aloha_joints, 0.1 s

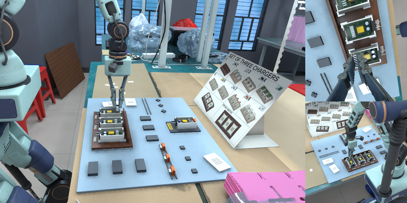R joints -32 28 -13 129 14 24 100, 376 129 89, 1 -1 -100, -100 3 -1, 9. Torso joints 349. Base. Camera 290 -722 489, 24 88 -41, 97 -23 8
[-0.556, 0.496, -0.220, 2.249, 0.241, 0.415, 1.745, 0.07, 0.349, 0.000, 0.000, 0.000]

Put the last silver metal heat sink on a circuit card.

[-0.558, 0.528, -0.196, 2.257, 0.264, 0.376, 1.747, 0.05, 0.349, 0.000, 0.000, 0.000]
